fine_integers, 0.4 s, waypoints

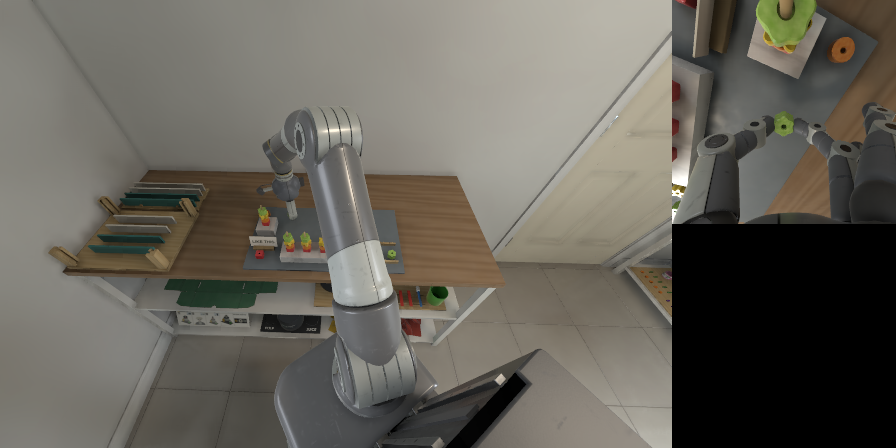R 680 -114 73, 0 0 -100, 97 -25 0, 21, tips 0 -23 175, 30 107 170, 0 21 178, -30 108 170. Base. Head -33 49. Camera 6 114 789, 55 -36 -75, -55 -84 0
67998,-11411,7327,24843,19166,38,2055,0,-2315,17526,3035,10738,16997,0,2070,17752,-3034,10754,16973,0,0,0,-5782,8538

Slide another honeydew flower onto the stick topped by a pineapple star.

59601,-12582,12307,26158,17455,48,571,0,-1628,17276,3034,9938,17497,0,938,17383,-3034,9758,17500,-2,0,-3,-5766,8543
